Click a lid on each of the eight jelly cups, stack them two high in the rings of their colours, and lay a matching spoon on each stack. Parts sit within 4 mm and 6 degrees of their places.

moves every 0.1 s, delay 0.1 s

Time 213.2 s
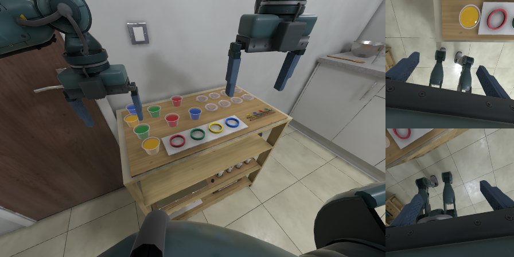C541 R534533322500600500597500522110e600492288 L450553320500600501597500523110e392515276 E487541

hold
B501499499
B503497497
B506493494
B509489491
B512486488
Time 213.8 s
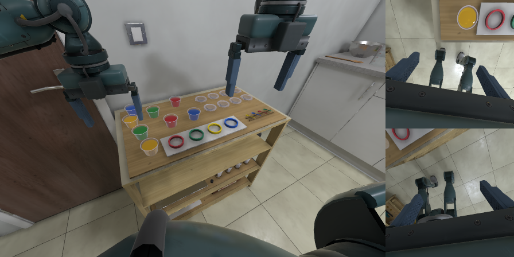C541 R534533322500600501597500522110e601492289 L450553320500600501597500523110e393515277 E487541

B515483485
B518479483
B520476480
B522474477
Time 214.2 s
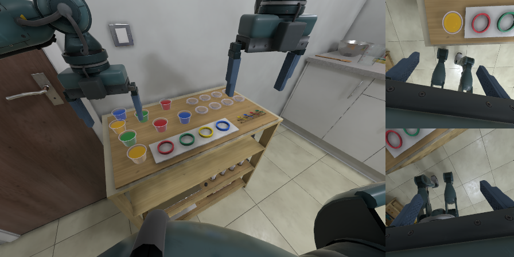C541 R534533322500600501597500522110e602492289 L450553320500600501597500523110e394515278 E487541

B524471475
B526469474
B527467472
B529465470
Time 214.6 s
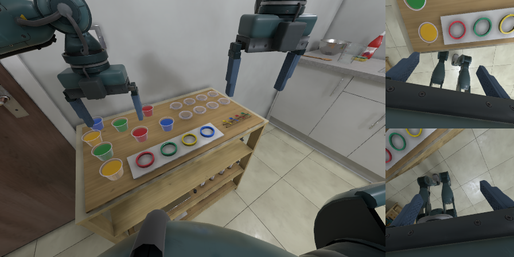C541 R534533322499600500597500522110e603492289 L450553320500600501597500523110e394515279 E487541

B531463469
B532462468
B532461467
B532461467
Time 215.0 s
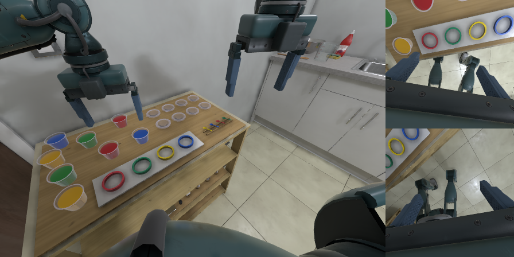C541 R534534322499600500597500522110e603492289 L450553320500600501597500523110e395515279 E487541

B532460467
B532460466
B532461467
B532462468
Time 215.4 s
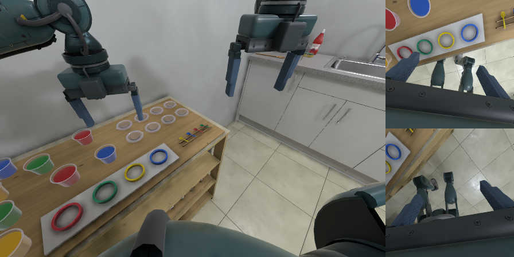C541 R534534322499600500597500522110e603492289 L450553320500600501597500523110e395515279 E487541

B531463468
B530464469
B528466471
B526468473
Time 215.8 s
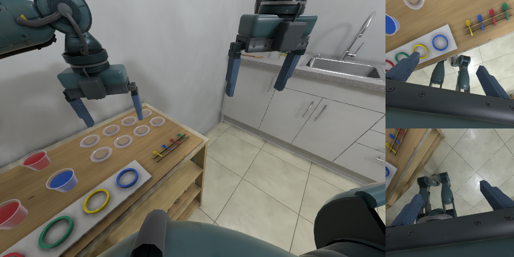C541 R534534322499600500597501522110e602492289 L450553320500600501597500523110e394515278 E487541

B525470475
B523473477
B521476479
B518479482
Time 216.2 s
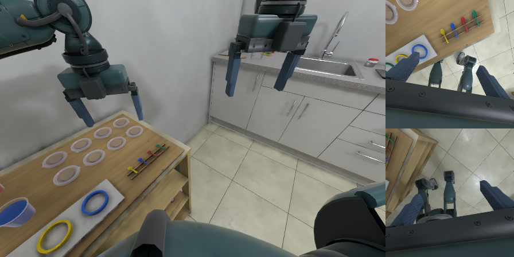C541 R534534322499600500597501522110e602492289 L450553320500600501597500523110e394515278 E487541

B515482484
B513485487
B510488490
B507491493
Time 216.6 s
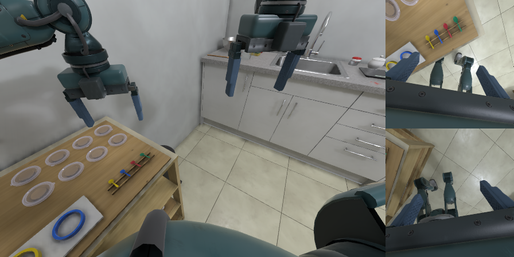C541 R534534322499600500597501522110e601492289 L450552320500600501597500523110e393515276 E487541

B504495496
hold
hold
hold
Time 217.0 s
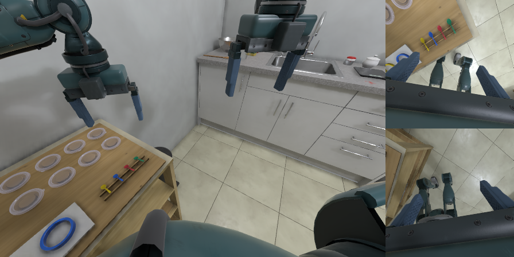C541 R534533322499600500597500522110e600492288 L450553320500600501597500523110e392515275 E487541

hold
hold
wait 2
E511500
E535501
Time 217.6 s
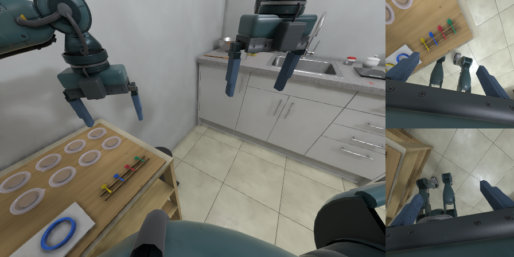C541 R534533322500600500597500522110e600492288 L450553320500600501597500523110e392515276 E487541

E567502
E599503
E624504
E636505
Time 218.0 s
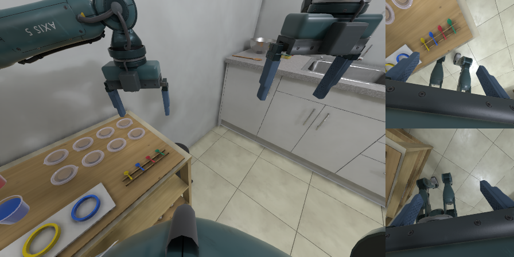C541 R560533307500600501600500492110e613491256 L479552331500600501600500493110e411515306 E504542

E635505
E620504
E593503
E557502
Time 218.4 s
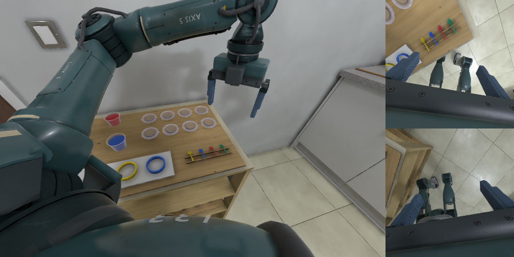C543 R592533263500600501580500440110e610491191 L537552326501600501580500440110e466514341 E537543

hold
hold
hold
hold
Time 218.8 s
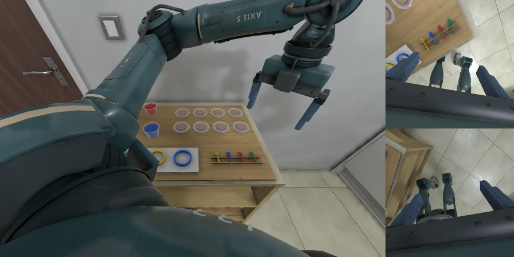C543 R596533250500600501571500429110e603491176 L550552320501600501571500430110e482514345 E545543

hold
hold
R497500487 L501507508500499500475
R494500472 L502516517500497500500
R492500461 L504524526500488500500
